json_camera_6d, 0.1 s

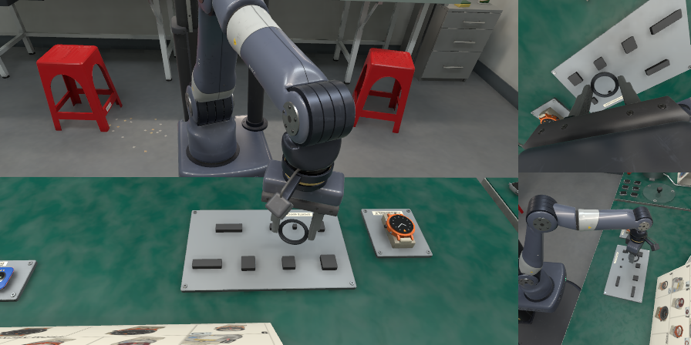R 58 91 544, -5 73 69, -97 -19 12, 50. Camera 513, 4 -73 -68
{"arm": {"position": [0.058, 0.091, 0.544], "rotation": [-0.218, 0.662, -0.717, -0.975, -0.187, 0.123], "gripper": 0.050}}

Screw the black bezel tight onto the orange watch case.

{"arm": {"position": [0.113, 0.085, 0.554], "rotation": [-0.217, 0.663, -0.716, -0.975, -0.182, 0.127], "gripper": 0.046}}
